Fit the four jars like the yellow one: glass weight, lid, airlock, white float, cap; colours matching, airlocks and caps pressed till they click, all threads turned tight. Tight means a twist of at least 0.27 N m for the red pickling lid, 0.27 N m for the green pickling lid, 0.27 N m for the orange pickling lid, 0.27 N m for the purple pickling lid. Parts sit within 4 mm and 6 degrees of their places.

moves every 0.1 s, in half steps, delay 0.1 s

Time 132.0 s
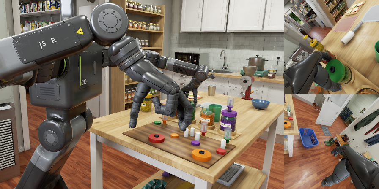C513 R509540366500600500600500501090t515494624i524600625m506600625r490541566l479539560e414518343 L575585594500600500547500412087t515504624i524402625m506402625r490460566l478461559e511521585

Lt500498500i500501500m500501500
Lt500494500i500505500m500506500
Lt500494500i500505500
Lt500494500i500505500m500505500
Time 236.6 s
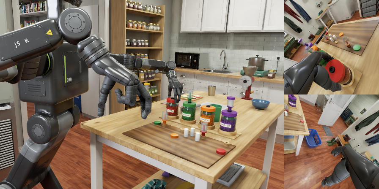C513 R489540384500600500600500500090t515494624i524600625m506600625r490541566l479539560e395520362 L552586616499600500458500591088t515505624i524401625m506402625r490459558l478459552e473527619

L498496499499406498500t500499500m501500500
L497496497500414500500r500501504l501500504
L499498496500424500500r500500502l500500502
L501498498500430500500
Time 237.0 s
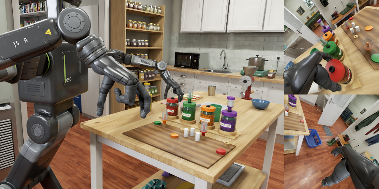C513 R488540384500600500600500500090t515494624i524600625m506600625r490541566l479539560e395520362 L552585616499600500410499544087t515504624i524402625m507402625r490460565l479461559e455520629

L499498498499430498500r500500501
L499498498499430498500
L499498498500430500500
L501498498500426500500
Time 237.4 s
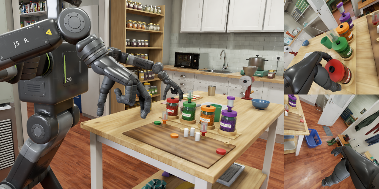C513 R488540384500600500600500500090t515494624i524600625m506600625r490541566l479539560e395520362 L551585615500600500400500502087t515504624i524402625m507402625r490460566l478461559e453518630

L502498499500416500500
L502498499500408500500
L502498499500400500500e558522478
L503498497502392499500
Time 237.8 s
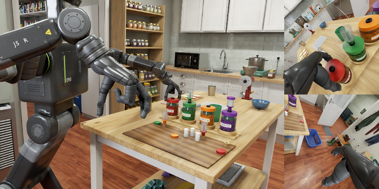C513 R488540384500600500600500500090t515494624i524600625m506600625r490541566l479539560e395520362 L551585615500600499415499448087t515504624i524402625m507402625r490460566l478461559e457521628

L504496499502388499500
L501498498501388502500
L500498500501388502500
L499500498501402502500
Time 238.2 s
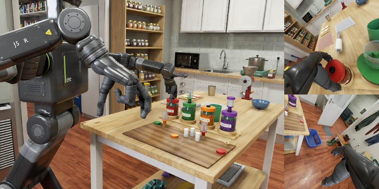C513 R488540384500600500600500500090t515494624i524600625m506600625r490541566l479539560e395520362 L552585615501600500475500403087t515504624i524402625m507402625r490460566l478461559e472526620

L497500497501442502500
hold
hold
L498498501
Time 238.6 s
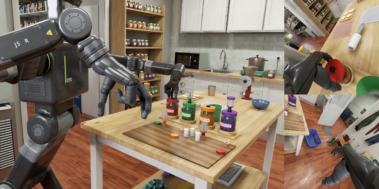C513 R489540384500600500600500500090t515494624i524600625m506600625r490541566l479539560e395520362 L552585615500600500520500402087t515504624i524402625m507402625r490460566l478461559e482530612

L500498500498500501500t500495500i500504500m500504500
Lt500494500i500505500m500505500
Li500505500m500505500
Lt500495500i501500500m500505500
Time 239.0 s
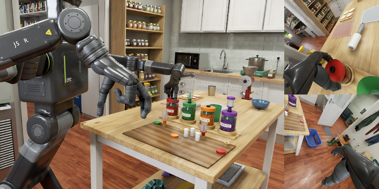C513 R488540384500600500600500500090t515494624i524600625m506600625r490541566l479539560e395520362 L552585615500600500520500402080t515500624i523406625m507405625r490460566l478461559e482530612

Lt500495500m499500500
L498502499t500496500i500503500m500502500
L498508499t501478500i499513501m500511500r500500498l501500499
L498512501t502460494i498522500m500522497r500500497l501500497
L500514500t503450489i498527499m499526496
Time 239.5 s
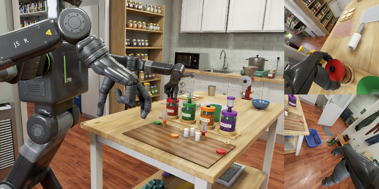C513 R488540384500600500600500500090t515494624i524600625m506600625r490541566l479539560e395520362 L552586615500600500520500402075t515496624i524407625m506407625r490460566l479461559e482530612

L500516500r500500497
L500518500t504450488i498528498m500527495r500500497l500500498
L498520501l500500498
Lr500500497l500499498
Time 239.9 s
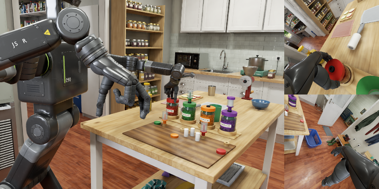C513 R488540384500600500600500500090t515494624i524600625m506600625r490541566l479539560e395520362 L552586615501600500521500402072t515495625i524407625m506408625r490460562l479461556e482530612

L500522500t504450487m500526496l500499498
L500522500501512502500r500499497l500499498
L501524502501548502500
L499524502501582502500r500499498l500499498
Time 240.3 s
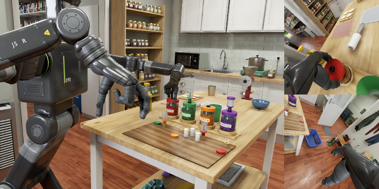C513 R488540384500600500600500500090t515494624i524600625m506600625r490541566l479539560e395520362 L552586615501600500518500402072t515495624i524407625m506408625r490460559l479459553e481530612

L499522502501598502500
L499522502499602504500
L501524502501602504500r499499499
L500524500501602502500
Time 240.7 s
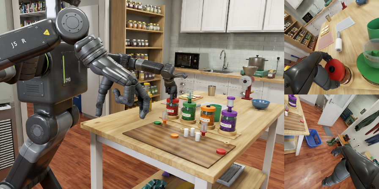C513 R488540384500600500600500500090t515494624i524600625m506600625r490541566l479539560e395520362 L552586615501600500457500410072t514495624i524408625m506408625r490459557l478459551e468526622

L498524501501604502500
L498524501501602502500r500498499
L498526499501602502500
L499526498496596501500
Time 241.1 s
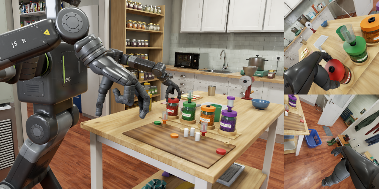C513 R488540384500600500600500500090t515494624i524600625m506600625r490541566l479539560e395520362 L552586615500600500408500460072t514495624i524408625m506408625r490458556l478458551e456520629

L501524496486586502500
L500524494483578505500
L498526494494592502500
L499528496511594495500
